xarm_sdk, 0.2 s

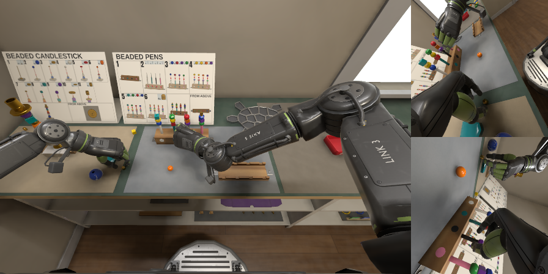R 517 71 89, 91 0 -41, 0 100 0, 11, tips 14 28 125, 15 65 125, 6 43 74, -10 40 66, -21 39 59. L 409 312 28, 0 0 -100, -26 97 0, 13, tips 15 -27 124, 15 -66 125, 7 -44 74, -10 -40 66, -22 -39 60. Base. Head 0 50. Camera 100 2 561, 64 0 -77, 0 -100 0
right.set_servo_cartesian([516.8, 71.3, 88.7, -179.8, 65.7, 179.9])
right.set_gripper_position(96)
right.move_thumb(14.5, 28.5, 124.8)
right.move_index(14.9, 65.5, 125.4)
right.move_middle(6.2, 43.1, 74.2)
right.move_ring(-9.7, 39.7, 65.6)
right.move_little(-21.2, 39.2, 59.3)
left.set_servo_cartesian([409.1, 312.2, 28.4, -179.8, 0.2, -164.8])
left.set_gripper_position(112)
left.move_thumb(14.5, -27.4, 123.8)
left.move_index(15.4, -66.5, 125.3)
left.move_middle(6.7, -43.6, 74.0)
left.move_ring(-10.0, -40.3, 66.3)
left.move_little(-21.7, -39.2, 59.7)
base.move(0.0, 0.0, 0.0)
head.move(0.1, 50.1)

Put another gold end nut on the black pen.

right.set_servo_cartesian([516.7, 71.4, 88.7, -179.8, 65.7, 179.9])
right.set_gripper_position(93)
right.move_thumb(14.6, 28.6, 124.8)
right.move_index(14.7, 65.2, 125.3)
right.move_middle(6.1, 43.2, 74.4)
right.move_ring(-9.6, 39.7, 65.2)
right.move_little(-21.1, 39.2, 58.6)
left.set_servo_cartesian([409.0, 312.1, 23.1, -179.8, 0.3, -164.9])
left.set_gripper_position(111)
left.move_thumb(14.7, -27.5, 123.8)
left.move_index(15.3, -67.1, 125.2)
left.move_middle(6.6, -43.7, 74.1)
left.move_ring(-10.1, -40.5, 66.4)
left.move_little(-21.0, -39.0, 59.2)
base.move(0.1, 0.1, 0.0)
